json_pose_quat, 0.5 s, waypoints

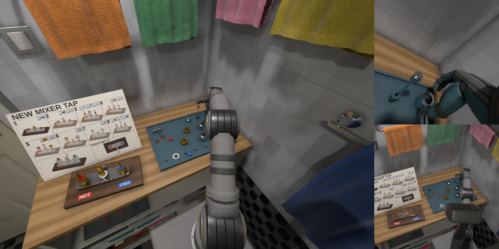R 602 -309 64, 7 0 -100, 84 -54 6, 45, tips 13 10 105, 20 68 106, 5 68 106. Base. Camera 13 121 624, 65 -32 -69, -45 -90 0
{"arm": {"position": [0.602, -0.309, 0.064], "rotation": [0.017, 0.877, 0.480, 0.028], "gripper": 0.045, "thumb": [0.013, 0.010, 0.105], "index": [0.020, 0.068, 0.106], "middle": [0.005, 0.068, 0.106]}, "base": [0.000, 0.000, 0.000]}

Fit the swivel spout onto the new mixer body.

{"arm": {"position": [0.602, -0.308, 0.042], "rotation": [0.018, 0.877, 0.480, 0.029]}, "base": [0.000, -0.001, 0.000]}
